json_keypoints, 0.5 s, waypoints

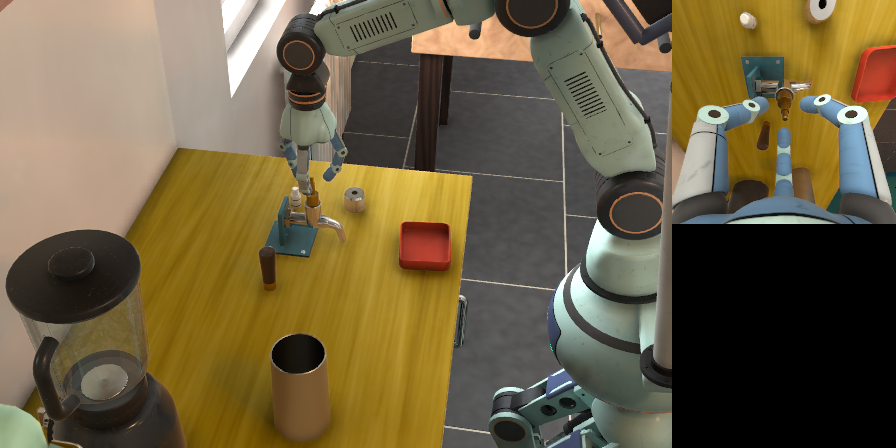R 493 14 1045, -1 0 -100, -88 47 1, 42, tips 0 -29 146, 26 15 146, -26 15 146. Base. Camera 170 1170 1906, 18 -76 -63, -97 -22 -1
{"arm": {"points": [494.4, 14.6, 1165.4, 521.0, -0.4, 1045.2, 465.9, 29.0, 1045.6], "thumb": [0.0, -28.6, 146.2], "index": [25.6, 14.8, 146.2], "middle": [-25.6, 14.6, 146.1]}, "base": [0.0, 0.0, 0.000]}

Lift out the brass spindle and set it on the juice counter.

{"arm": {"points": [493.9, 14.5, 1129.6, 514.9, 2.6, 1009.5, 471.4, 25.8, 1009.7], "thumb": [0.0, -21.0, 146.2], "index": [19.9, 11.2, 146.2], "middle": [-20.2, 11.0, 146.1]}, "base": [-0.2, 0.0, 0.000]}
